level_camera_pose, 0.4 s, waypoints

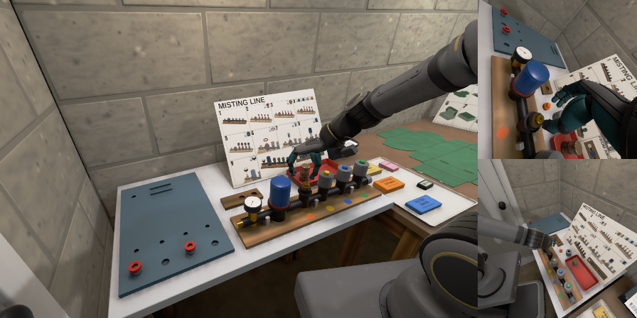R 167 337 498, 0 100 1, -88 -1 48, 36, tips 12 15 105, 20 63 106, 5 64 105. Camera 1283, -1 50 87, 100 3 0
R542584375500600501412499548036t500500500i500500500m500500500

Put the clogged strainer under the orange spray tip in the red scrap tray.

R544584372500600500412500548036i500499500
